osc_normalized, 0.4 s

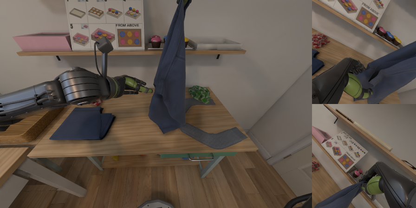R 537 -144 1446, 48 15 -86, 82 26 51, 0, tips 15 40 125, 22 51 126, 5 51 126, -12 47 122, -28 49 109. L 467 -13 1191, 21 -86 -47, -93 -32 17, 57, tips 15 -11 125, 21 -82 125, 4 -84 125, -13 -86 122, -27 -88 109. Base. Head -7 40. Camera 107 -11 1408, 76 -9 -65, -12 -99 0

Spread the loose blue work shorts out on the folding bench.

[0.001, -0.002, 0.000, 0.000, 0.000, 0.000, 1.00, 0.000, 0.000, 0.000, 0.000, 0.000, 0.000, 0.000, 0.000, 0.000, 0.000, 0.000, 0.000, 0.000, 0.000, 0.000, 0.051, -0.216, -0.106, -0.013, 0.013, -0.010, -0.30, -0.002, 0.018, 0.000, 0.000, -0.024, 0.000, 0.000, -0.008, 0.000, 0.000, 0.000, 0.000, 0.000, 0.000, 0.000, 0.000, 0.000, 0.000, 0.000, 0.000]
